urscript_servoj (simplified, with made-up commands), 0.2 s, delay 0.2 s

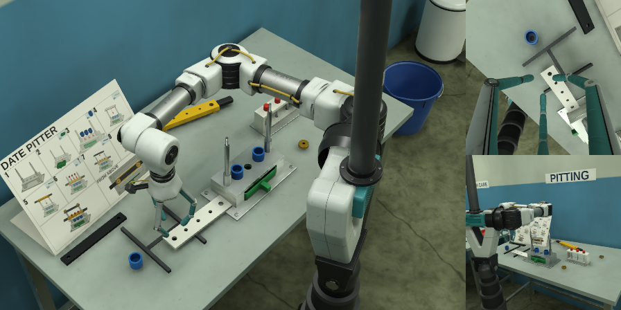R joints 91 17 -85 99 -93 96 -13, 439 61 118, -1 -3 -100, 7 -100 3, 48, tips 0 -31 199, 26 15 199, -27 15 199. Torso joints 299. Base. Camera -115 945 1503, 27 -62 -74, -92 -39 0
servoj([1.5869, 0.2981, -1.4896, 1.7236, -1.6145, 1.6741, -0.2233])
rq_move(186)
set_thumb([0.000, -0.031, 0.199])
set_index([0.026, 0.015, 0.199])
set_middle([-0.027, 0.015, 0.199])
set_torso([0.299])
set_base([0.000, 0.000, 0.0000])

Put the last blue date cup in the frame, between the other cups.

servoj([1.5509, 0.0994, -1.5186, 1.3811, -1.6796, 1.6003, -0.3808])
rq_move(185)
set_base([0.000, 0.000, -0.0001])
